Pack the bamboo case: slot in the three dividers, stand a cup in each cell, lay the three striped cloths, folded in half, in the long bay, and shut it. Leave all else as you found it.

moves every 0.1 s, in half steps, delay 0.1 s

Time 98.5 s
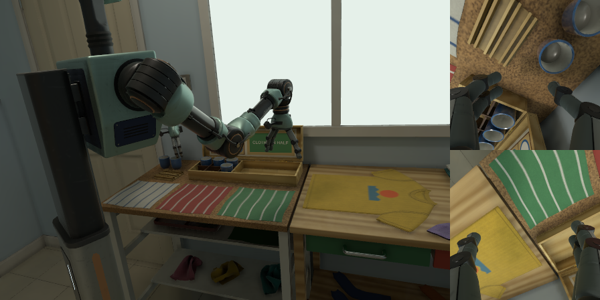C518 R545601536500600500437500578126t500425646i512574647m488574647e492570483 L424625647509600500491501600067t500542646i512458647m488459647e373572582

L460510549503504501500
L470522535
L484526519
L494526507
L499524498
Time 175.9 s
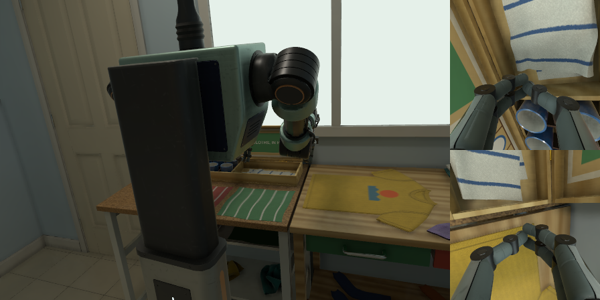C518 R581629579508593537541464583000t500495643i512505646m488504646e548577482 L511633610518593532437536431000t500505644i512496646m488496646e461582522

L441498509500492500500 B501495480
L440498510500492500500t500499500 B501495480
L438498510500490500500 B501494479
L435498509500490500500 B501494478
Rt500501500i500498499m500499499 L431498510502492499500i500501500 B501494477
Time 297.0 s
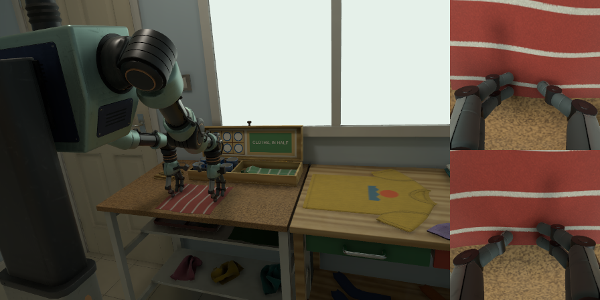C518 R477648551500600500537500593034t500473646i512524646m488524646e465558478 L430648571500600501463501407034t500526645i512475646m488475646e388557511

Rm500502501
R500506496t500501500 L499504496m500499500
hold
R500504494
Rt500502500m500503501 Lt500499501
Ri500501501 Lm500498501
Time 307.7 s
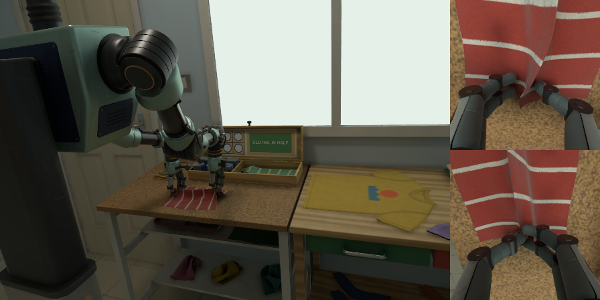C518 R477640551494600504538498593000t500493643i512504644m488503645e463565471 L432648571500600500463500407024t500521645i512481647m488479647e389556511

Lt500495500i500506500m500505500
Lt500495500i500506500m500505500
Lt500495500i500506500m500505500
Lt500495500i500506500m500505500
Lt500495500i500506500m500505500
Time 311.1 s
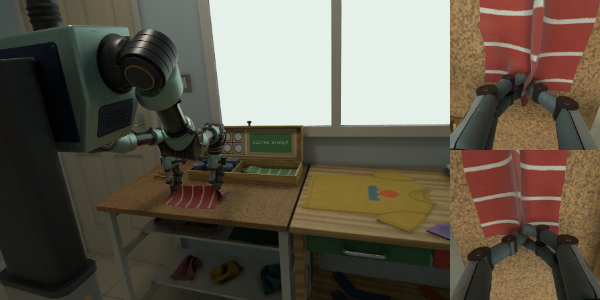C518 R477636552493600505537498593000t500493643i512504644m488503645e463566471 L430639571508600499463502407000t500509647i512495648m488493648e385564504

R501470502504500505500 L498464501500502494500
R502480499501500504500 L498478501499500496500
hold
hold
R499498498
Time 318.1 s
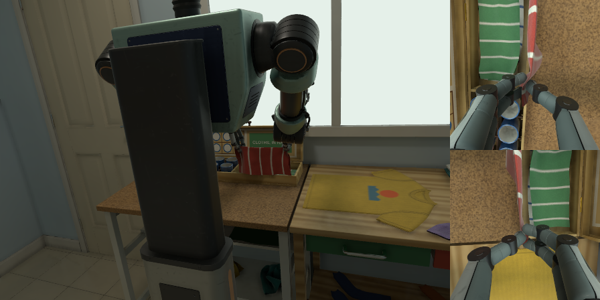C518 R553608567479597513535495593000t500493643i512504644m488503645e543565484 L505610585524597496465505407000t500509647i512495648m488494648e457566516

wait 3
R501496502501500497500 L499496503503500501500
R500494506503500497500 L501494508504500500500
R500492513506502493500 L502492512509500501500
R500492517509502490500 L501492519511500502500
R501490521508502488500 L502490523513500501500
R502490523508502488500 L502490523513500501500
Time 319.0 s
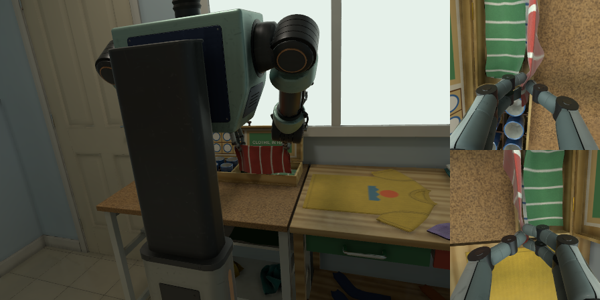C518 R553607571484597518536489593000t500493643i512504644m488503645e541564485 L506609589523597503465511407000t500509647i512495648m488494648e458565516

R503492525508502488500 L505492524516500503500
R505496524510502488500 L505494526516500503500
R507496525510502488500 L508494527515500501500
R510498526510502488500 L510496528515498501500
R510500528510502488500 L512500527513498501500
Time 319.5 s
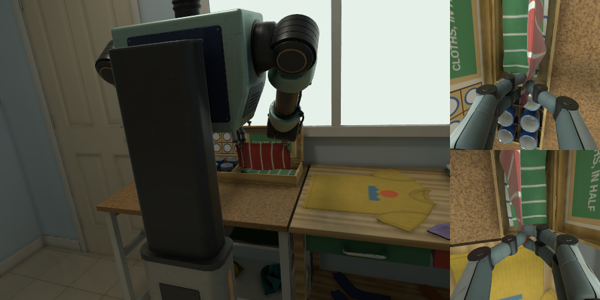C518 R555606579496596526536477591000t500493643i512504644m488503645e538562487 L507608598521596517464523410000t500509647i512495648m488494648e460563517

R511500530511502490500 L512502527516498503500
R511500530511502490500 L513502529516498503500
R513502529510502488500 L513502529515498501500
R512504527509502490500 L510502528515498501500
R510506528509502490500 L510504526513498500500
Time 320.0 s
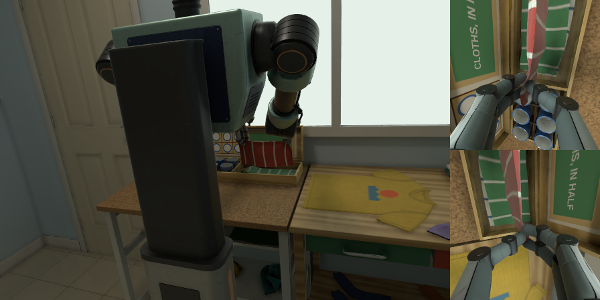C518 R559607588506594535534465587000t500493643i512504644m488503645e538559490 L511609606519594530466535413000t500509647i512495648m488494648e463561518

R512508526509502490500 L512508526513498500500
R512510526510502492500 L510512526513498500500
R512512526511502494500 L510512526513498500500
R512514526510502492500 L510512528512498498500
R512512526511500494500 L512512526511500496500
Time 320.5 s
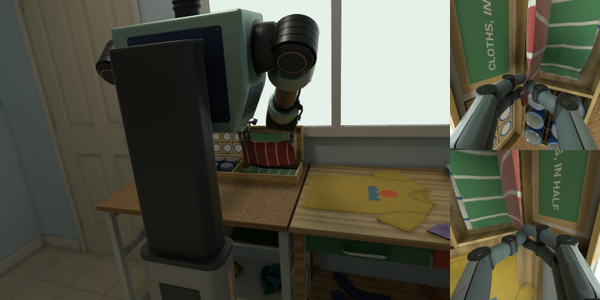C518 R562610596514589543533455583000t500493643i512504644m488503645e539556493 L514612615519589541467545417000t500509647i512495648m488494648e464557522

R510512526511500494500 L510510526512500498500
R508510523509500495500 L508512523510500498500
R506510517508500497500 L508512521508500497500
R506510511 L503510514505500496500
R503508503504500499500 L500506506
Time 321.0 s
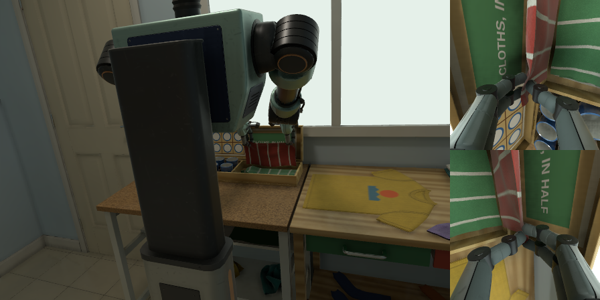C518 R565614603518585549531448580000t500493643i512504644m488503645e542551496 L517616622521585548469552421000t500509647i512495648m488494648e464552526

hold
hold
hold
hold
L499498496
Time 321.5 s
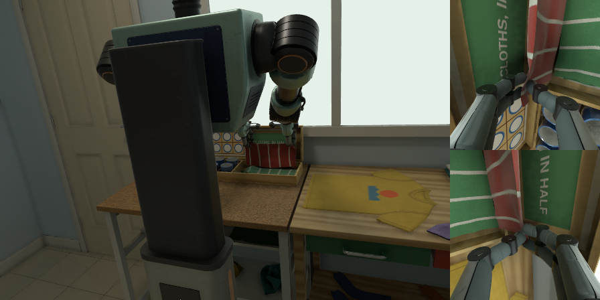C518 R565615604518585550531447579000t500493643i512504644m488503645e542551496 L517617623522585548469553421000t500509647i512495648m488494648e464551527

hold
hold
R500496496
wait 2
R500502494 L496502495
R500506494 L496506495
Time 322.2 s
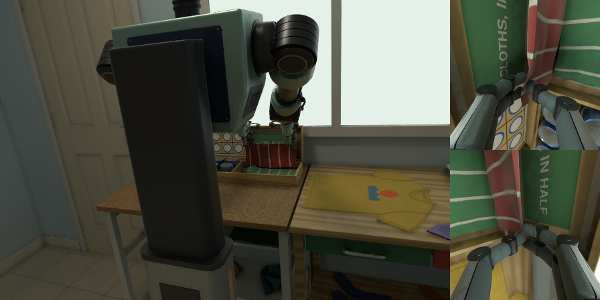C518 R565615604518585550531447579000t500493643i512504644m488503645e542551496 L517617623522585548469553421000t500509647i512495648m488494648e464551527

R498514490 L495512491
R496516489498500501500 L496514489
R494520485 L494518485499500503500
R496516484498500501500 L493518486
R495518481496500501500 L492516484498500501500
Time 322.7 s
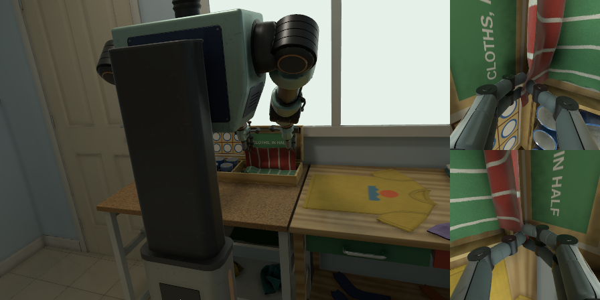C518 R564621601517585549531448580000t500493643i512504644m488503645e542552495 L517623621521585548469552421000t500509647i512495648m488494648e464552526

R493516481496500501500 L491516482496500501500
R492518479496500501500 L490516480494500502500
R492516479497500503500 L490516480494500500500
R492514479497500503500 L490514480496500500500
R494516477494500502500 L490514480496500501500
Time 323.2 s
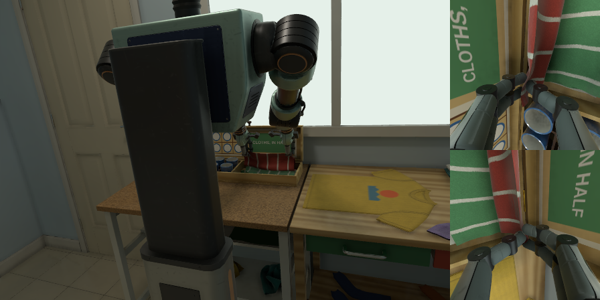C518 R562626597515588546532452581000t500493643i512504644m488503645e541555493 L515628616520588544468548418000t500509647i512495648m488494648e463555524

R494514479494500502500 L492512479496500501500
R494514479 L492512479494502502500
R494514477496498501500 L492512479494502502500
R492514477495498504500 L490512480494500502500
R492512479495500504500 L490510480
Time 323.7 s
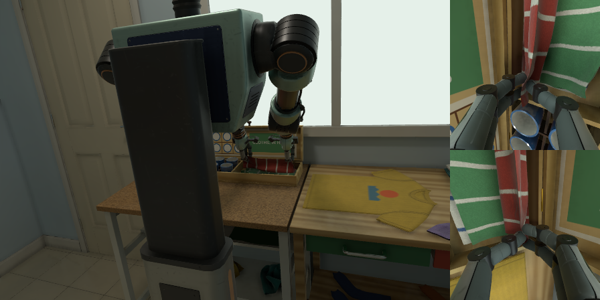C518 R560631592513590542533456584000t500493643i512504644m488503645e540559490 L513632612519590539467543416000t500509647i512495648m488494648e462558522

R491514476494500502500 L490508480496500500500
R491510476496500501500 L492508477494500500500
R491508476496500501500 L490506478494500502500
R491508476494500502500 L490506478496500501500
R491506476 L490506478496500501500
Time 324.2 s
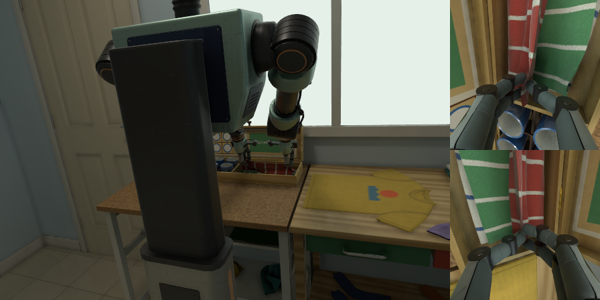C518 R558634586511592538534461586000t500493643i512504644m488503645e538562487 L511635606518592535467539414000t500509647i512495648m488494648e461562518

R491506476497500503500 L492504477496502501500
R492506477497500503500 L492504479496502501500
R495504481496500501500 L494502485496500501500
R495504487 L494502489
hold
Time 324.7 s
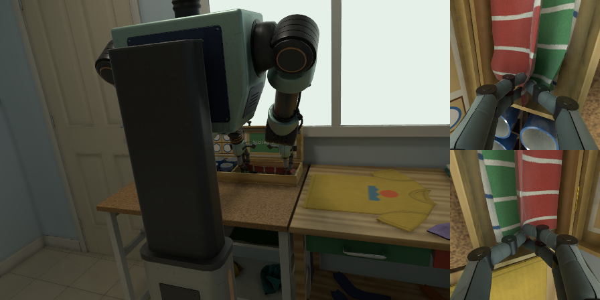C518 R556637581509593535534464587000t500493643i512504644m488503645e537566483 L509637602517593532466536413000t500509647i512495648m488494648e460564516

hold
L499496498
hold
Rm500484492 Lm500513494
R499496496498500501500t500511494i500493496m500491495 L499498496498500501500t500488494i500509495m500507496
R498496494t500498500i500505501m500505500 L498498494t500501497i500496497m500496498
R499498492496500501500t500489502i500513502m500514501 L495496493496500501500t500509498i500488498m500489499
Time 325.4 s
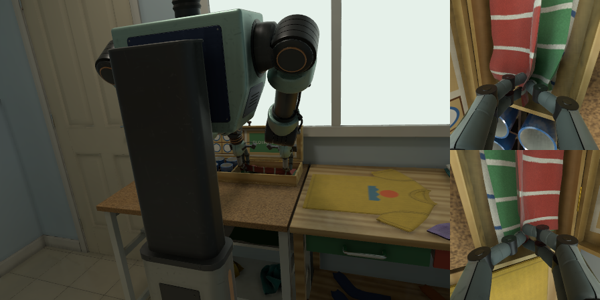C518 R556636581509593534534465587000t500493643i512504644m488503645e537565484 L509637602517593531466535413000t500509647i512494648m488494647e460564516

R497498491492500503500t500486503i500514503m500516502 L494496489492500503500t500511499i500487499m500488500
R497496491491500503500i500512502m500514502 L495496487491500503500t500511500m500489500
R496496489489500506500t500494501i500506501m500506501 L495498487489500504500t500505500i500495500m500495500
R496498489489500506500t500499500i500502500 L494496485489500504500t500501500
R496498489489500504500 L494496485487500505500
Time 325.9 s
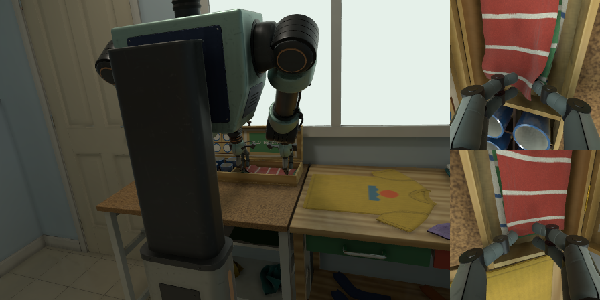C518 R555636579506596527535473589022t500480645i512519647m488519647e538563486 L508637599514596524465527410022t500520645i512481647m488481646e461562518

R495498487487500505500 L496496482487500505500
R496494489489500504500 L494496485489500504500
R496496489491500503500 L495494487491500503500
R497494491491500503500 L493494488492500503500
R498492490492500503500 L495492487492500503500
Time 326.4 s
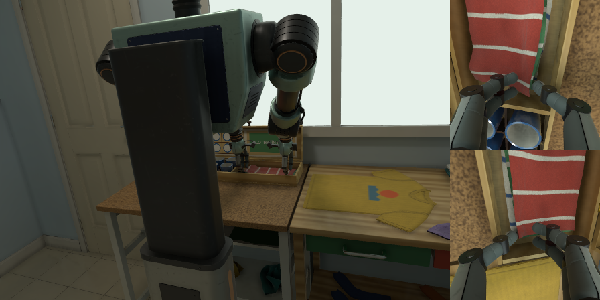C518 R554637576502599517536484592022t500480645i512519647m488519647e540559490 L507637596510599513464516408021t500520645i512482646m488481646e462560520

R499488492494500502500 L496488489492500503500
R497484492495498504500 L497482491494500500500
R498478494496498506500 L497478491495502498500
R499472492498500507500 L495474491495502498500
R499466492499500509500 L495466491494500496500
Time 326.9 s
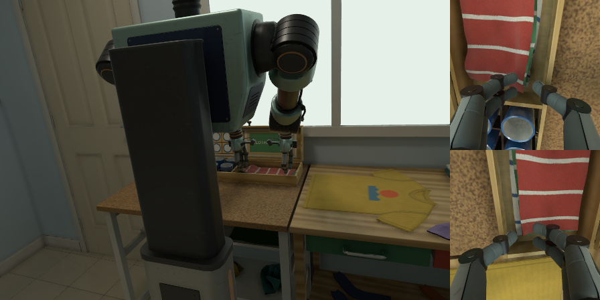C518 R554633575498599512536490593022t500480645i512519647m488519647e541559490 L506633593510599507463511408021t500520645i512482646m488481646e461560520

R497466492499500509500 L497466492492500495500
R498466494498500507500 L497468492492500495500
R498474494498498507500 L498472494494500496500
R499478496 L496480495
R499486496499500503500 L497486497
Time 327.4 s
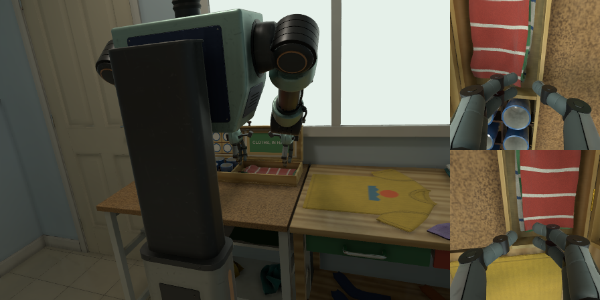C518 R553625574491599511536493593022t500480645i512519647m488519647e542560489 L505625592514599501464506407021t500520645i512482646m488481646e460561520

hold
hold
hold
L499498498499500498500
B500500499
B500500491
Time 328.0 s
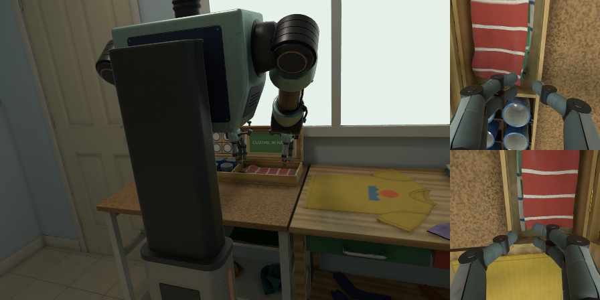C518 R553624574490599510536494593022t500480645i512519647m488519647e542559490 L505624592515599501464506407021t500520645i512482646m488481646e460561521

B500500475
B500500458
B500500445
B500500438
B500500435
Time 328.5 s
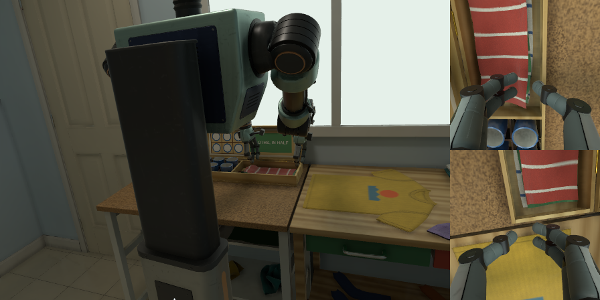C518 R572624562492599511549494587022t500480645i512519647m488519647e550559478 L527624587515599499451506413021t500520645i512482646m488481646e474561522

B500500438
B500500446
B500500458
B500500474
B500500490
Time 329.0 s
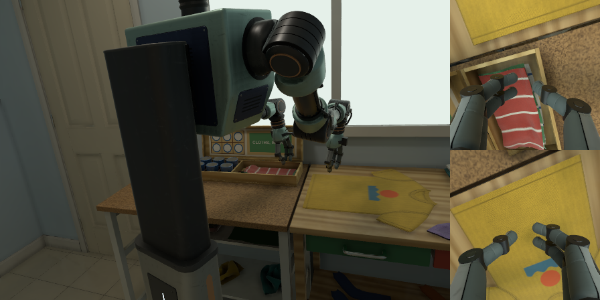C518 R595624540494599513565494575022t500480645i512519647m488519647e557559464 L556624573514599496435506424021t500520645i512482646m488481646e490561521

hold
hold
hold
hold
hold
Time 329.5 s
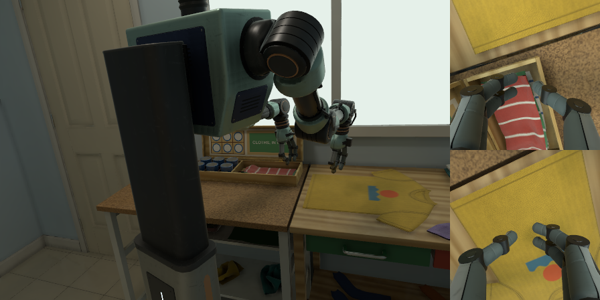C518 R596624539494599513566494575022t500480645i512519647m488519647e557559464 L557624573514599496434506425021t500520645i512482646m488481646e490561521

L493490505502498499500t500507500i500493500m500494500
L485484512502496499500t500508500i500492500m500493500
L478474521504494500500
L474466527506494500500t500503500
L471462532506492500500
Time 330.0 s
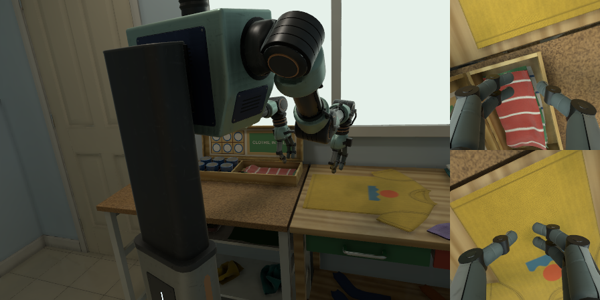C518 R596624539494599513566494575022t500480645i512519647m488519647e557559464 L554620577514599499437508423035t500527645i512475646m488475646e487563522

L468462535504492500500
L468460535506490500500
L468460535506490500500
L466460536507492502500
L468460535507492502500
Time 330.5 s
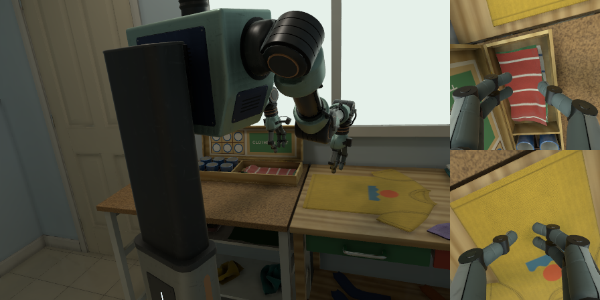C518 R596624539494599513566494575022t500480645i512519647m488519647e557559464 L546610587514599505443513419036t500527645i512474646m488474646e483563526

L468458535506490500500
L468460535506490500500
L468460535506490500500
L468460535506490500500
L468460535506492500500
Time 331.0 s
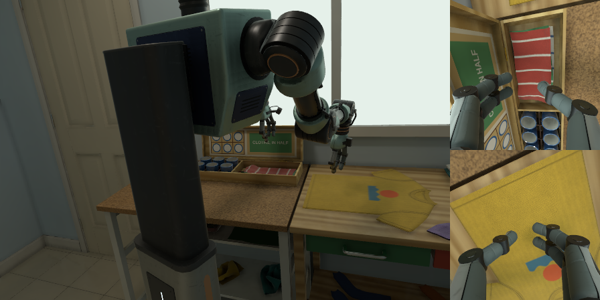C518 R596624539494599513566494575022t500480645i512519647m488519647e557559464 L537600597514598513451518415036t500527645i512474646m488474646e478562531

L466460536507492502500
L469464537507492502500
L471466543506492500500
L472472545506492500500
L472474545504494500500
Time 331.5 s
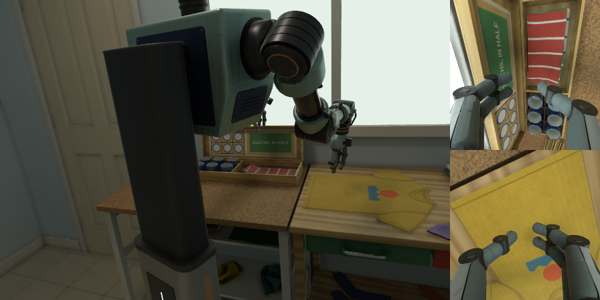C518 R596624539494599513566494575022t500480645i512519647m488519647e557559464 L529590609512597520458523412036t500527645i512474646m488474646e474558539

L472474546504494500500
L472476546504494500500
L473476548504494500500
L477478547504494500500
L486484548504496499500
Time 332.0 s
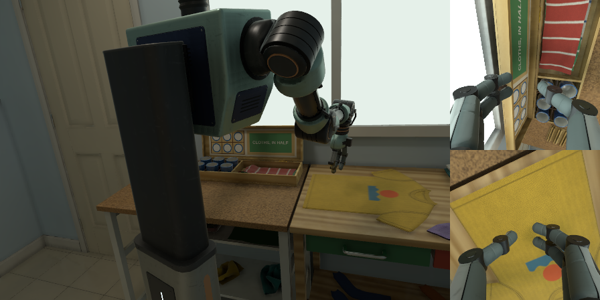C518 R596624539494599513566494575022t500480645i512519647m488519647e557559464 L521584623510597524463526411036t500527645i512474646m488474646e472551547

L493492545504498499500
L498496535
L500498523
L500498511
hold
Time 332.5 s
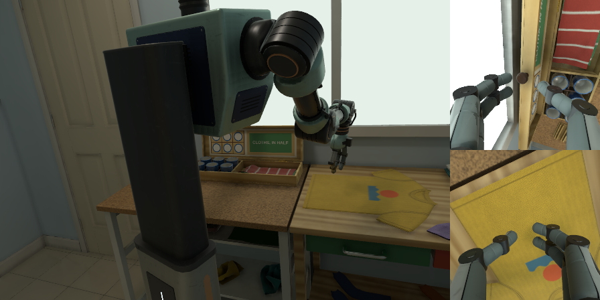C518 R596624539494599513566494575022t500480645i512519647m488519647e557559464 L520583633510596525464527411036t500527645i512474646m488474646e473543551

hold
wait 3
L500496496
hold
L500496496
hold
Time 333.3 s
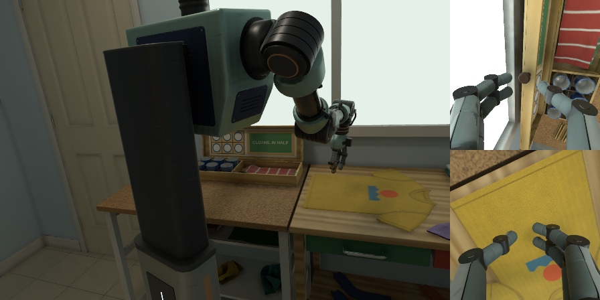C518 R596624539494599513566494575022t500480645i512519647m488519647e557559464 L520583633510596526464528411036t500527645i512474646m488474646e473543551

hold
L499500496t500496500i500504500m500504500
L499504498i500502500m500502500
L500508500t500489497i500508498m500508498
L498510501t500498500i500502500m500502500
L498514501t500491497i500508498m500508498
L499516503t500504501i500499501m500498501
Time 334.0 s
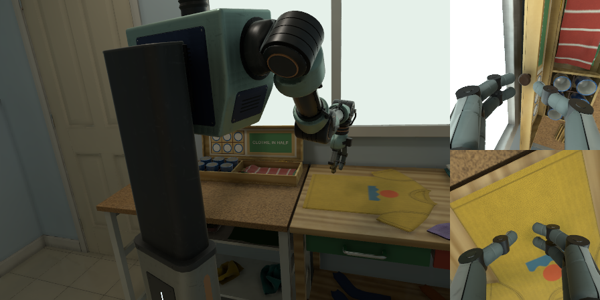C518 R596624539494599513566494575022t500480645i512519647m488519647e557559464 L520586634510596526464528411024t500520644i512479646m488480646e473543551

L501514502t500503501
L501514502
L500514500
L500512500
L499508498
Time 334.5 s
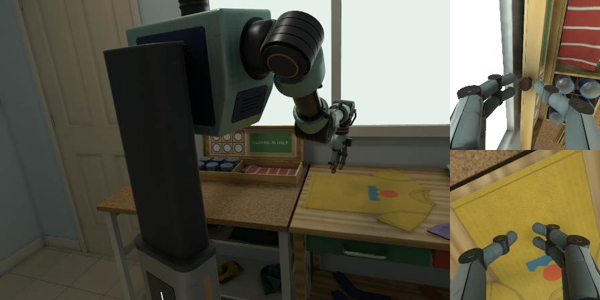C518 R596624539494599513566494575022t500480645i512519647m488519647e557559464 L520591636510596526464528411027t500522645i512478646m488478646e474542552

L499504498
hold
L500498496
hold
hold
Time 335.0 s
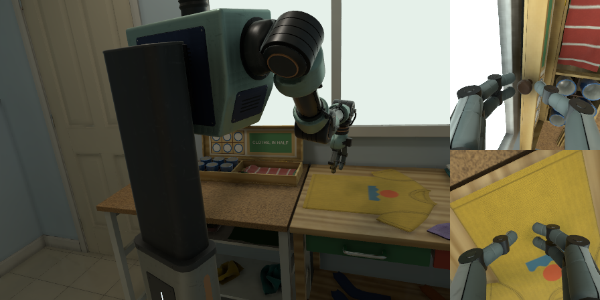C518 R596624539494599513566494575022t500480645i512519647m488519647e557559464 L521592636510596526464528411027t500522645i512478646m488478646e474541552

Lt500497500i500504500m500503500
Lt500496500m500504500
Li500504500m500504500
Lt500496500i500504500m500504500
Lt500499500i500504500m500504500
Lt500501500i500504500m500504500
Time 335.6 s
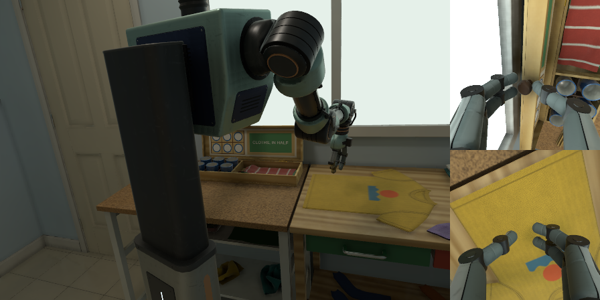C518 R596624539494599513566494575022t500480645i512519647m488519647e557559464 L521592636510596526464528411019t500519645i512483646m488482646e474541552

Li500504500m500504500
Li500504500m500504500
Li500504500m500505500
Li500504500m500499500
Li500505500m500499500
Li500505500
Lt500498499i500501499m500504499
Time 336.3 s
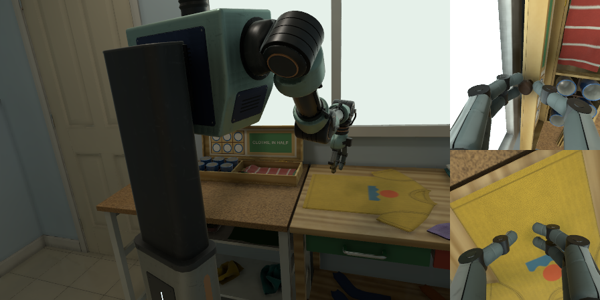C518 R596624539494599513566494575022t500480645i512519647m488519647e557559464 L521592636510596526464528411016t500520645i512490647m488485647e474541552

Lt500494498i500503498m500506498
Lt500496499i500502498
Lt500495499
Li500503499
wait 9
L497496492t500494498m500506498
L497494491
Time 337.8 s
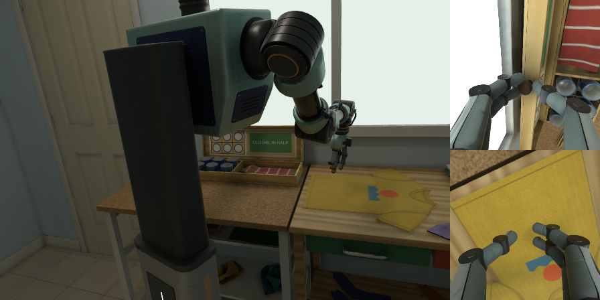C518 R596624539494599513566494575022t500480645i512519647m488519647e557559464 L521592636510596526464527411014t500519645i512490646m488486647e474542552

L494492485
L492492479502500499500
L491492476t500495498i500504499m500507498
L490492472502500499500
L488492468
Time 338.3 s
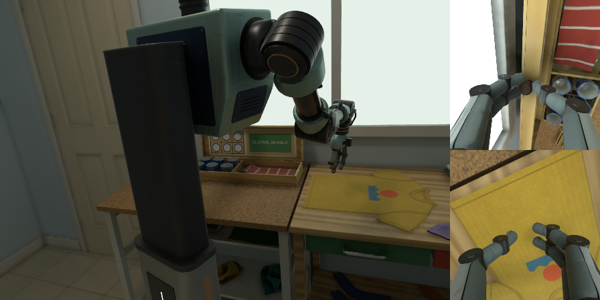C518 R596624539494599513566494575022t500480645i512519647m488519647e557559464 L519591631511596527464529411012t500518645i512492646m488488646e471549548

L486492467502500499500
L486494467504500499500t500492497i500502499
L486496467504500499500t500491497i500503499m500507498
L487498464504500499500t500490496i500504498m500508497
L487500464506500498500
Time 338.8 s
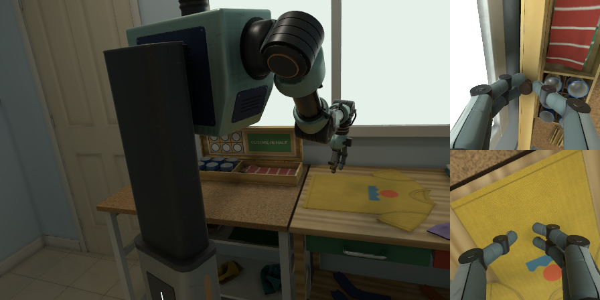C518 R596624539494599513566494575022t500480645i512519647m488519647e557559464 L516590623512595530465532412012t500518645i512492646m488487647e465559543

L485502465508500497500m500509497
L485504465509500497500t500491497
L485506465508498497500
L486506469508500497500
L491504482
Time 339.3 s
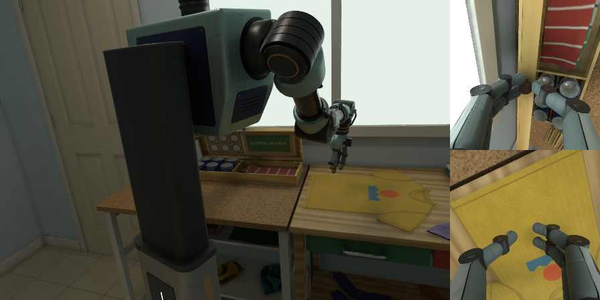C518 R596624539494599513566494575022t500480645i512519647m488519647e557559464 L512591614515591538466540415011t500517645i512492646m488487647e457569535

L497500492
L499500498
hold
hold
L497502491504500499500
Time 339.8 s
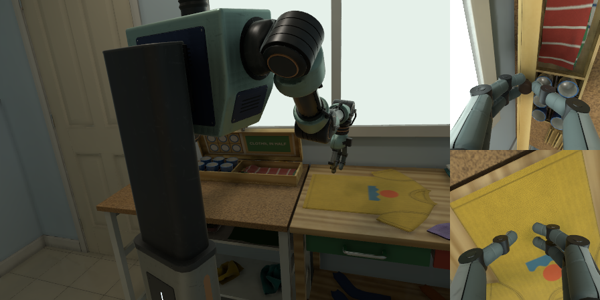C518 R596624539494599513566494575022t500480645i512519647m488519647e557559464 L512592613515591538466541415011t500517645i512492646m488487647e457569534

L493504481508500497500
L490506472509500495500
L486510467509500495500i500503499m500510496
L485512465511500496500
L487514464511500496500
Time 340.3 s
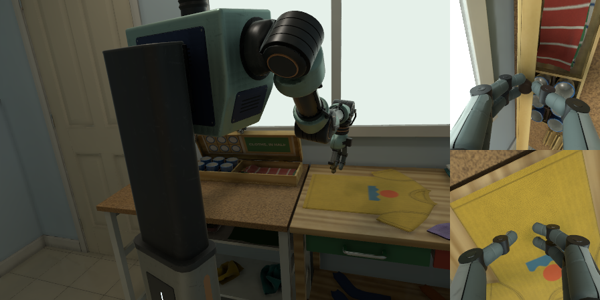C518 R596624539494599513566494575022t500480645i512519647m488519647e557559464 L509594606518587546467549419010t500517645i512493646m488488647e450576526

L488516466511500496500
L486518467513500495500
L486520467513500495500
L486522469513500495500
L487522471511498494500
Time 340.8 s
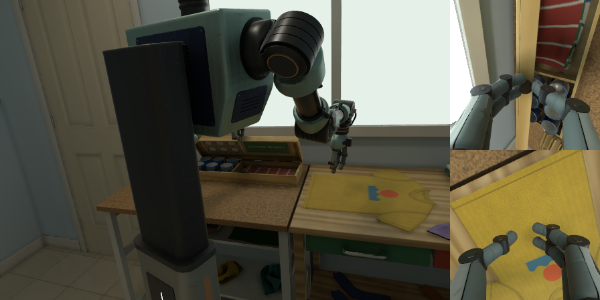C518 R596624539494599513566494575022t500480645i512519647m488519647e557559464 L506599598522580556470560426010t500518645i512493645m488488646e441582512

L487524471511498494500i500501500
L488526473513500495500
L488528473513500495500
L488530473511500496500
L489530476511500496500
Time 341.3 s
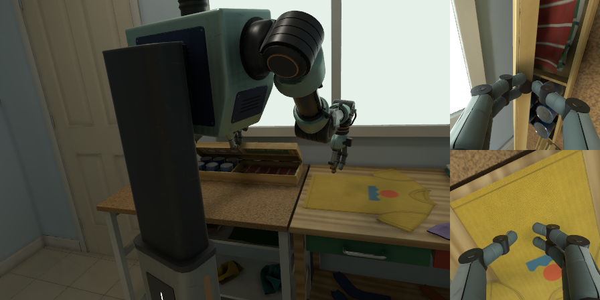C518 R596624539494599513566494575022t500480645i512519647m488519647e557559464 L503606590526572565473569433010t500518645i512493646m488488646e434585497

L492530477511500496500
L492532477511500496500
L490532480509500497500
L492530484509500497500
L494530485511500494500
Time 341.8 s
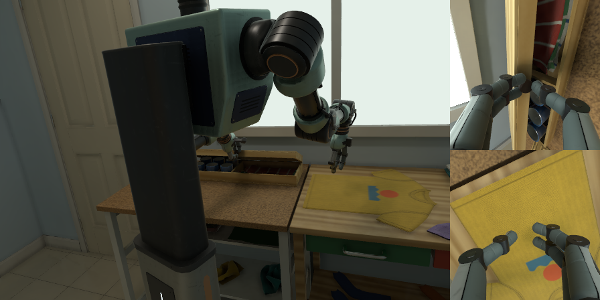C518 R596624539494599513566494575022t500480645i512519647m488519647e557559464 L501615585528564572476577441010t500518645i512493646m488489646e431585484

L493532486511500494500
L494530489509500497500
L497528491509500497500t500492497i500500501m500506498
L497526492509500497500t500494498i500499500m500503499
L499524496509500497500
